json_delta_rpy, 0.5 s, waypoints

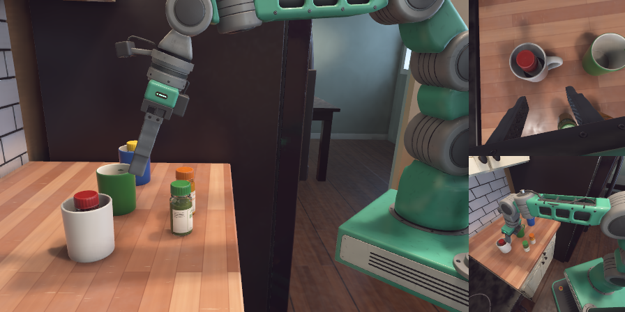R 429 472 1068, 21 27 -94, 79 -61 0, 62. Camera -81 787 1257, 64 -71 -29, -74 -68 3

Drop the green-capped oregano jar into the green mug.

{"arm": {"position": {"x": -29.1, "y": -76.1, "z": -0.4}, "rotation": {"roll": -1.3, "pitch": 1.3, "yaw": -2.6}}}
